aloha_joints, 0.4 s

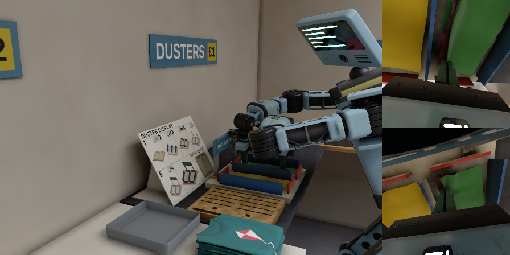R joints 113 -3 -104 62 -91 86 -114, 547 17 57, 1 -17 -98, 0 -98 17, 2. L joints 99 24 -90 118 73 -82 94, 373 15 57, 0 -17 -99, 1 -99 17, 2. Torso joints 418. Base. Camera 74 1418 551, 46 -86 -21, -88 -47 -1
[1.733, 0.416, -1.563, 2.062, 1.277, -1.429, 1.647, 0.02, 1.975, -0.050, -1.811, 1.091, -1.583, 1.495, -1.991, 0.02, 0.418, 0.000, 0.000, 0.000]

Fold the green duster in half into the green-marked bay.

[1.732, 0.416, -1.563, 2.062, 1.277, -1.430, 1.647, 0.13, 1.975, -0.049, -1.810, 1.091, -1.583, 1.495, -1.991, 0.13, 0.418, 0.000, 0.000, 0.000]
